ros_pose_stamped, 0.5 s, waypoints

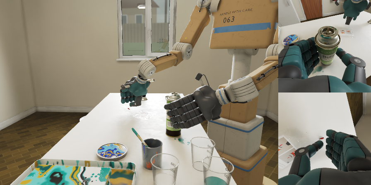R 553 -395 58, -5 -60 -80, -5 -79 60, 7, tips 0 -18 180, 43 15 184, 14 15 184, -14 15 184, -43 15 184. L 622 12 103, 33 -82 -47, -93 -37 0, 59, tips 0 52 180, 43 -32 183, 14 -33 183, -14 -32 183, -43 -32 183. Camera 1227 492 365, -62 -75 -22, -77 64 -1
right_pose: {position: {x: 0.5527, y: -0.3949, z: 0.0583}, orientation: {x: 0.947, y: -0.032, z: -0.017, w: 0.319}}
right_gripper: {position: 0.0074}
right_thumb: {thumb_x: 0.0000, thumb_y: -0.0179, thumb_z: 0.1804}
right_index: {index_x: 0.0427, index_y: 0.0153, index_z: 0.1838}
right_middle: {middle_x: 0.0142, middle_y: 0.0153, middle_z: 0.1838}
right_ring: {ring_x: -0.0142, ring_y: 0.0153, ring_z: 0.1838}
right_little: {little_x: -0.0427, little_y: 0.0153, little_z: 0.1838}
left_pose: {position: {x: 0.6216, y: 0.0121, z: 0.1035}, orientation: {x: 0.708, y: -0.482, z: 0.427, w: 0.290}}
left_gripper: {position: 0.0587}
left_thumb: {thumb_x: 0.0000, thumb_y: 0.0521, thumb_z: 0.1799}
left_index: {index_x: 0.0427, index_y: -0.0324, index_z: 0.1835}
left_middle: {middle_x: 0.0142, middle_y: -0.0325, middle_z: 0.1835}
left_ring: {ring_x: -0.0142, ring_y: -0.0324, ring_z: 0.1835}
left_little: {little_x: -0.0427, little_y: -0.0324, little_z: 0.1835}

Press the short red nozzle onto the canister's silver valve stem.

right_pose: {position: {x: 0.5515, y: -0.3949, z: 0.0545}, orientation: {x: 0.948, y: -0.030, z: -0.017, w: 0.317}}
right_thumb: {thumb_x: 0.0000, thumb_y: -0.0185, thumb_z: 0.1806}
right_index: {index_x: 0.0427, index_y: 0.0152, index_z: 0.1839}
right_middle: {middle_x: 0.0142, middle_y: 0.0152, middle_z: 0.1839}
right_ring: {ring_x: -0.0142, ring_y: 0.0152, ring_z: 0.1839}
right_little: {little_x: -0.0427, little_y: 0.0152, little_z: 0.1839}
left_pose: {position: {x: 0.6215, y: 0.0121, z: 0.1031}, orientation: {x: 0.707, y: -0.483, z: 0.428, w: 0.289}}
left_gripper: {position: 0.0439}
left_thumb: {thumb_x: 0.0000, thumb_y: 0.0356, thumb_z: 0.1783}
left_index: {index_x: 0.0427, index_y: -0.0247, index_z: 0.1814}
left_middle: {middle_x: 0.0142, middle_y: -0.0248, middle_z: 0.1814}
left_ring: {ring_x: -0.0142, ring_y: -0.0247, ring_z: 0.1814}
left_little: {little_x: -0.0427, little_y: -0.0247, little_z: 0.1814}
